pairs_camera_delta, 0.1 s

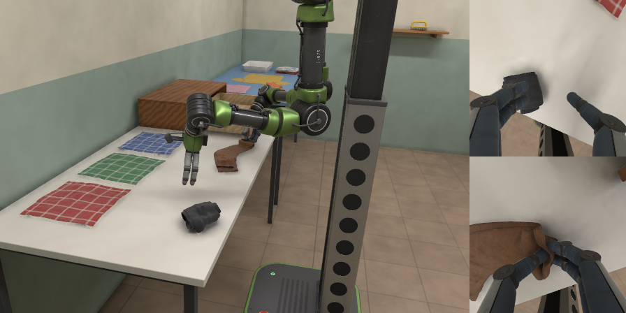R 67 -70 1852, -17 96 24, 70 -5 71, 0, tips 0 -6 142, 12 7 144, -12 8 145. L -143 56 1215, -17 92 34, -15 -37 92, 59, tips 0 39 146, 12 -38 147, -12 -38 146. Base. Camera 642, 3 -93 -37

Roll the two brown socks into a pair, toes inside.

R: position x=+0 y=-2 z=-2 rotation rx=+3.7 ry=+1.7 rz=-3.9 thumb thumb_x=+0 thumb_y=+24 thumb_z=-16 index index_x=+0 index_y=-19 index_z=-10 middle middle_x=+0 middle_y=-22 middle_z=-11 | L: position x=+0 y=+0 z=+0 grip=+1 thumb thumb_x=+0 thumb_y=+0 thumb_z=+0 index index_x=+0 index_y=+0 index_z=+0 middle middle_x=+0 middle_y=+0 middle_z=+0 | base forward=+0 left=+0 turn_left=+0.0
